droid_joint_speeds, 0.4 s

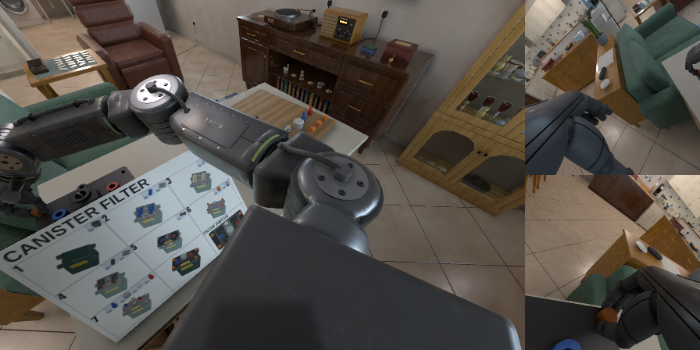R joints 92 15 -103 59 96 -42 3, 675 -16 983, 1 1 -100, 76 65 1, 13, tips 13 25 104, 20 49 105, 6 52 104, -8 36 47, -18 35 43. L joints -19 135 37 105 109 -59 44, 515 244 1243, 0 0 -100, -100 0 0, 81, tips 13 10 103, 18 -89 104, 3 -90 105, -11 -90 102, -24 -88 86. Torso joints 741. Base. Head -63 52. Camera 88 -67 1405, 28 -55 -78, -89 -45 0

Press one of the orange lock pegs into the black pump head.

[0.01, 0.02, 0.00, 0.04, -0.01, 0.00, 0.02, 1.00, -0.006, -0.041, 0.019, 0.004, 0.021, 0.007, 0.000, 0.021, 0.010, 0.000, 0.000, 0.000, 0.000, 0.000, 0.000, 0.01, -0.01, 0.00, 0.02, 0.00, 0.00, 0.01, 0.00, 0.000, 0.000, 0.000, 0.000, 0.000, 0.000, 0.000, 0.000, 0.000, 0.000, 0.000, 0.000, 0.000, 0.000, 0.000, 0.001, 0.000, 0.000, 0.000, 0.00, 0.00]
